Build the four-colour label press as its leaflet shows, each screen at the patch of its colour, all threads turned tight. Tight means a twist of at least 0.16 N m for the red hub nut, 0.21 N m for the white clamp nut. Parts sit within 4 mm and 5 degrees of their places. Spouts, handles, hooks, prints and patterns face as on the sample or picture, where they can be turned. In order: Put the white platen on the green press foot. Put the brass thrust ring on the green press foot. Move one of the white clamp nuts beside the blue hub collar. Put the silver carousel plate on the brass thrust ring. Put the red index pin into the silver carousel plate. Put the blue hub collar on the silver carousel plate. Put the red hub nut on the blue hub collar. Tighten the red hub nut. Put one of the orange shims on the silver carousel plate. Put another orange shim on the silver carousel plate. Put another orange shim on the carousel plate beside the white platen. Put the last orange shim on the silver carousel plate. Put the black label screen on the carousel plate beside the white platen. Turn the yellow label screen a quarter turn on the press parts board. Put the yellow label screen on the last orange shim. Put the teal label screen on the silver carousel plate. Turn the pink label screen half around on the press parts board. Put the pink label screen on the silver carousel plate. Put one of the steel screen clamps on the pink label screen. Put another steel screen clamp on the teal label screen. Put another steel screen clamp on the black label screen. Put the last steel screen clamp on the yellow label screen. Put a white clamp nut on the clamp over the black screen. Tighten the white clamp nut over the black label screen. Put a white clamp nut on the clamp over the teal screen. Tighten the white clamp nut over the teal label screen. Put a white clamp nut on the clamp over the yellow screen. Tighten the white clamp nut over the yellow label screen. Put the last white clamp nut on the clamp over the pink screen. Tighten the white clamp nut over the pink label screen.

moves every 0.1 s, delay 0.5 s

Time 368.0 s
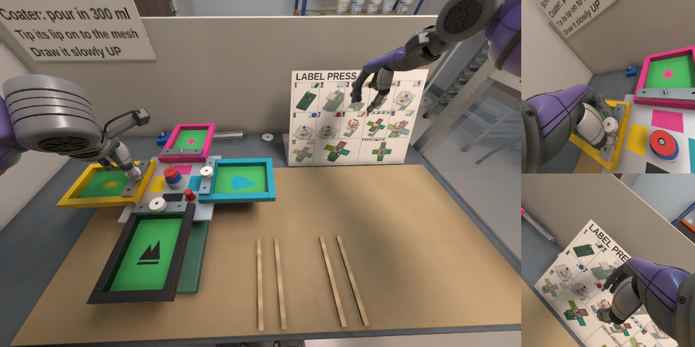C550 R568557364500600500470500595039t515520624i524573625m506574625r490540566e608511274 L422576318501600500578499438030t515476624i523430625m506431625r490460565e380517255 E498550

Lt500496500i500505500m500504500
L500500500t500495500m500505500
L500500500500509500500t499500500i500502500m500501500
L499500500500530500500t500494498i500502499m500501499r500500499
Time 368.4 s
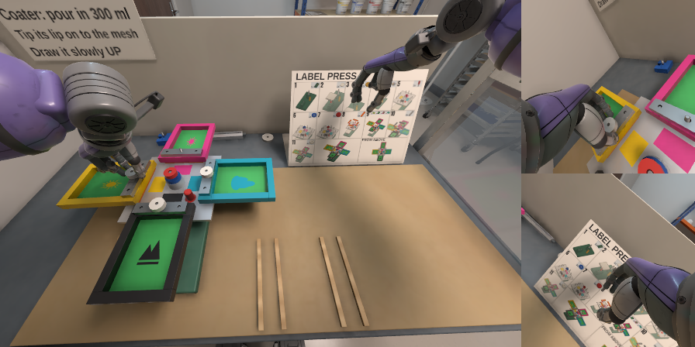C550 R568557364500600500470500595039t515520624i524573625m506574625r490540566e608511274 L422576318500600500595500468031t515476624i523430625m506431625r490460566e387514267 E497550

L499500499500548500500t501484495i499506498m500506497r500500497
L499500498500556500500t502475492i499511497m500510496e473511446
L499500499500556499500t502471489i498513496m500512495r500500497
L499500500500556499500i498513495r500500497
L498499500501554499500t500473490i498515495m499513495r500500497
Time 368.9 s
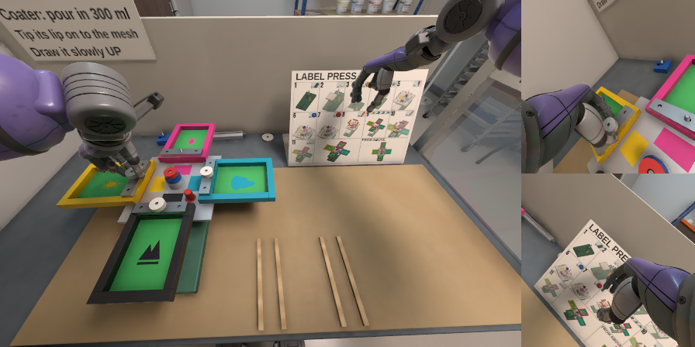C550 R568557364500600500470500595039t515520624i524573625m506574625r490540566e607511274 L422576318500600500593500464026t515475625i523434626m506434626r490460566e386514266 E497550

L498499500501550500500t500474491i498514496m499512496r500500497
L498500500500547500500t499476492i498513496m500511496r500499497
L498500500500546499500t498480494i499511497m500509497r500499497
L498500501500546499500t498484495i499509497m500508497
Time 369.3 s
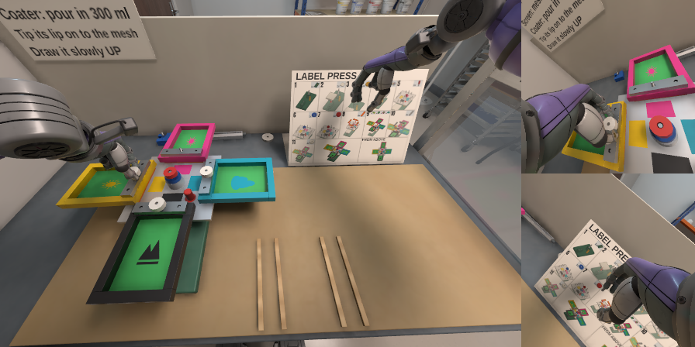C550 R568557364500600500470500595039t515520624i524573625m506574625r490540566e607511274 L422576318500600499545499411021t517471624i524435625m506435624r490460563e376519246 E498550

L498500501501546499500t497487496i499507498m500506498r500499498
L499500501500548499500t497489497i499506498m500505498e504491523
L499500501500550499500t497490497i499508498m500506498r500499499
Re499498500 L499500501500553499500t498488496i498509497m500508497r500499499e511489540
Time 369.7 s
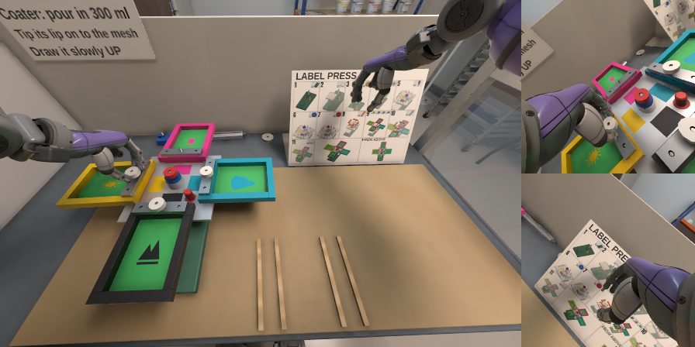C550 R568557364500600500470500595039t515520624i524573625m506574625r490540566e607511274 L422576318499600499474499404021t517471624i523435625m506435625r490460559e373524233 E497550

L499500501500555500500t498486496i498510498m500509497
L499499501500558500500t499484495i498510497
L499499502499557500500t499481494i498512497m500511496e525493550
L500499502499557500500t499482495
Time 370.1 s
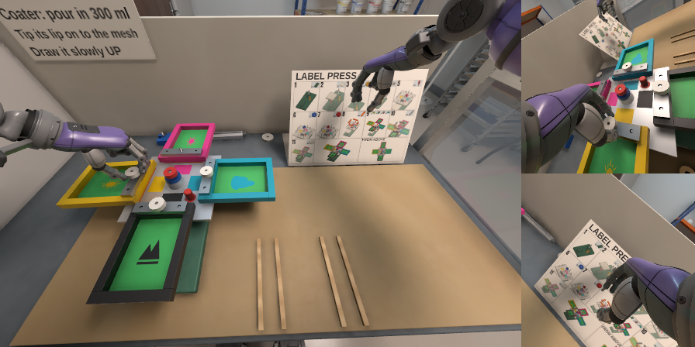C550 R568557365500600500470500595039t515520624i524573625m506574625r490540566e607511274 L422576318499600500420499441022t516471624i524434625m506434625r490458556e373524238 E497550

L500499501500558500500t500483495e529495543
L500500501500557500500t500484495i499511497m500510496
L500499500500557501500t500485495i499509497e525494530
L500499500499556501500t500489497i499507498m500507497
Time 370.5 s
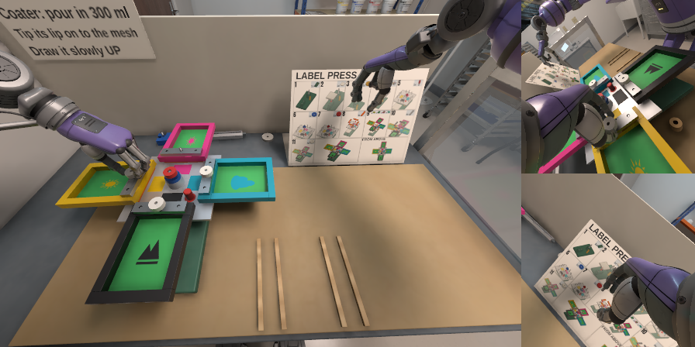C550 R568557364500600500470500595039t515520624i524573625m506574625r490540566e607510274 L421575318500600500401500515022t516471624i524434625m506434625r490457556e379520255 E497550

L501499500499555501500t500493499i499504499m500504499e519492517
L501499500499537500500t500497500i500501500m500502500
L500499500500512500500t500499500i500499500m500499500
Re500500500 L500500500500482500500t500500499i500499500m500499500e497499497
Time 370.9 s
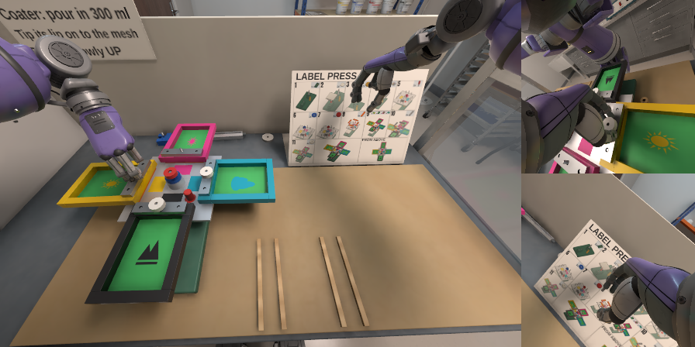C550 R568557364500600500470500595039t515520624i524573625m506574625r490540566e607510274 L422576318501600501444500583022t515471624i524435625m506434625r490457555e390518273 E498550

L500500500500458500500t500501500i500498500m500498500
L499500500500445500500t500501500i500497500m500497500e482504484
Re501505500 L499500499500443500500t500501500
L499500499500442500500i500498500r500500501e474503469
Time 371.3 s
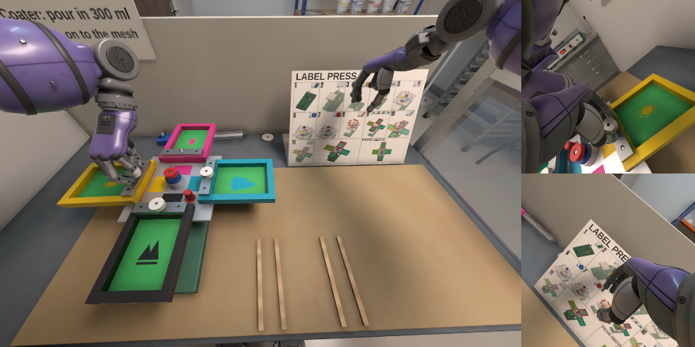C550 R568557364500600500470500595039t515520624i524573625m506574625r490540566e607510274 L422576318500600500512500599023t515473625i524435625m506434625r490457555e397516280 E498550

L500500499500444500500t500501500m500501500r500502505
L500499500501444500500t501501500m500501500r500501505
Re500500499 L500501499501444499500r500501505e474504454
L499500499501443499500m500499500r500501505
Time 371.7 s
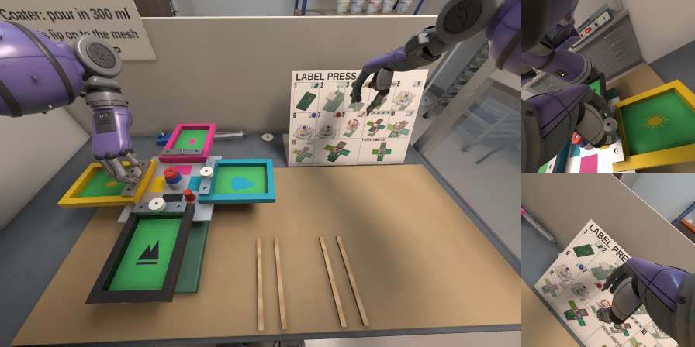C550 R568557365500600500470500595039t515520624i524573625m506574625r490540566e607510274 L422576319500600500465500594028t514474624i524432625m506431625r490457555e394517276 E497550

L500500499500444499500r500501504
L500499500501446500500
L501499500501449500500
L501499499501451500500
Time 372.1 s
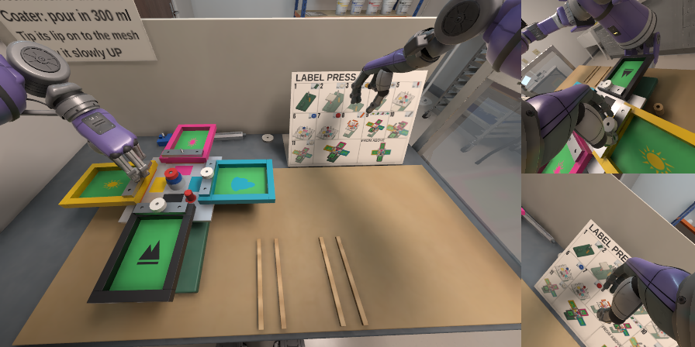C550 R568558365500600500470500595039t515520624i524573625m506574625r490540566e608512274 L422577319499600499408499538030t514475624i524430625m506431625r490459560e383519262 E497550

L501500499500453499500
L501500500500455499500
L501500500500455500500
L500500500500454500500
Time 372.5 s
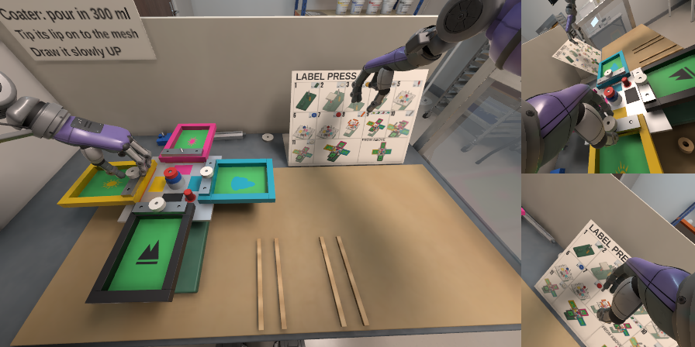C550 R568557364500600500470500595039t515520624i524573625m506574625r490540566e607511274 L421576318499600499409499459031t515476624i524430625m506430625r490460565e375521243 E497550

L500500501501452500500r500500501
L500500501500449501500e508485532
L500499501500446501500
L500499502500443501500
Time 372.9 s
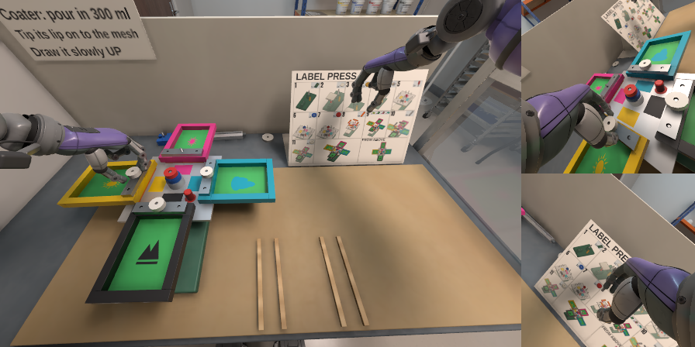C550 R568557365500600500470500595039t515520624i524573625m506574625r490540566e607511274 L422576318500600499455499411031t515476624i524430626m506430625r490460565e373525233 E497550

L501500501500442500500e527479558
L501500501500442500500
L500499500500455501500e526487540
L500501500499477501500
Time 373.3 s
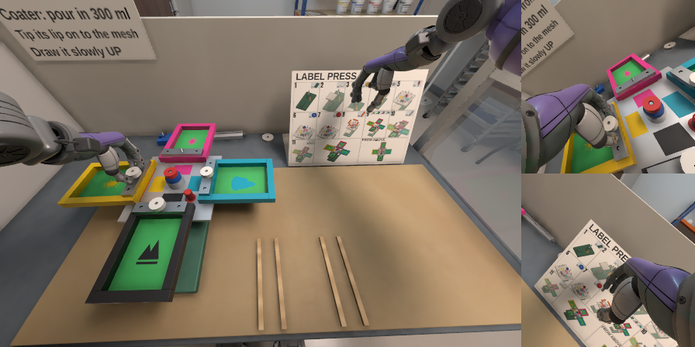C550 R568557364500600500470500595039t515520624i524573625m506574625r490540566e607511274 L422576318500600499522499402031t515476624i524430625m506430625r490460565e374522240 E497550

hold
hold
hold
Lt500495500i500505500m500505500
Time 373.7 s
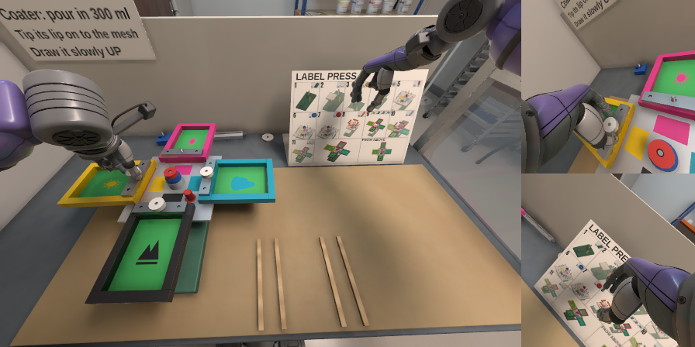C550 R568557365500600500470500595039t515520624i524573625m506574625r490540566e607511274 L422576318501600501586499450031t515476624i524430625m506430625r490460566e383514261 E497550

L500500500500504500500
L500500499500523500500t499500500i500504500m500505500
L499500499500543500500t500493498i499502499m500501499
L499500499500555500500t501485496i499506498m500504498r500500497
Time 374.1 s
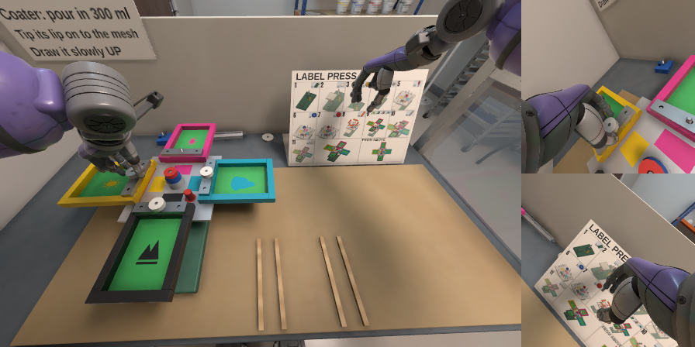C550 R568557364500600500470500595039t515520624i524573625m506574625r490540566e607511274 L422576318500600500595500468031t515476624i524430625m506430625r490460566e387513267 E498550

L500500499500557500500t502478493i498510497m500507496e475518445
L500500499500556499500t501478493i499512497m500508497r500500497
L499500500500555499500i498512496m500508497r500500497
L499499500501552499500t501479493i498514496m500510497
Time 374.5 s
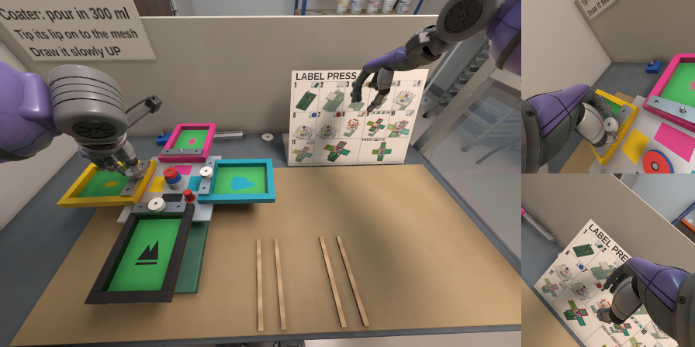C550 R568557364500600500470500595039t515520624i524573625m506574625r490540566e607511274 L422576318500600500586500449026t515474625i524434626m506434626r490460566e385513264 E497550

L500500500500548499500t501480493r500500497
L500500500500545499500t500481494i499513496m500509497r500499497
L500500500500545499500t500482495i499512497m500508497
L499500500500545499500t501483495i498511497m500507497r500499498e502495511
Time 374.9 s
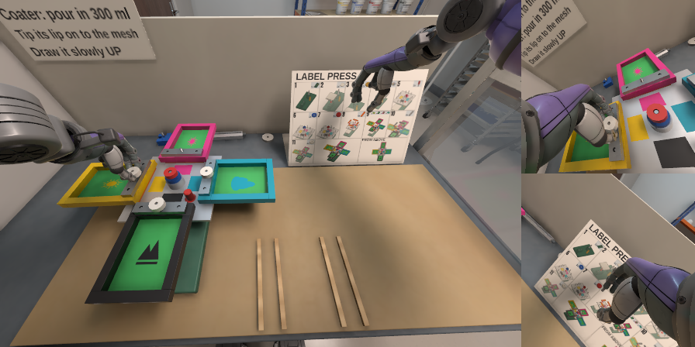C550 R568557364500600500470500595039t515520624i524573625m506574625r490540566e607511274 L422576318500600499522499403021t516470624i524433625m506435624r490460562e375520243 E497550

L499499500500548500500t501485495i498510497r500499498
L500500500501550500500t501487496i498508498m500506498
L500500501500551499500t500488496m500505498r500499499
L500499501500554499500t500488497
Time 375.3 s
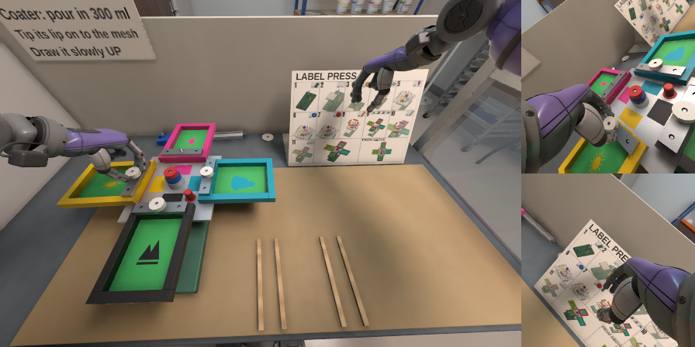C550 R568557364500600500470500595039t515520624i524573625m506574625r490540566e607511274 L422576318500600499455499411021t515471624i524434625m506435625r490459558e373525233 E497550

L500500500500556500500t500487497i499510497m500506498e518493548
L500500500501557500500t500486496m500507498
L500499500500557500500e525493545
L500500500500556500500e528492543
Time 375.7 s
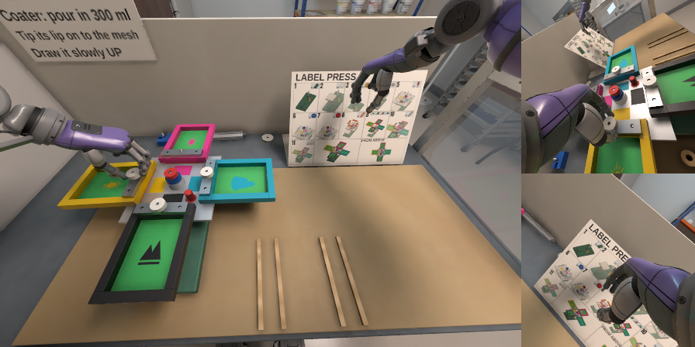C550 R568558365500600500470500595039t515520624i524573625m506574625r490540566e607511274 L422577318500600500408500460022t515471624i524433626m506435625r490458556e374523240 E497550

L500499500500556501500t501487496
L500499500500558501500e526493531
L500500500500557501500
L499499500500557500500t501488497i499508498m500505498e519493518
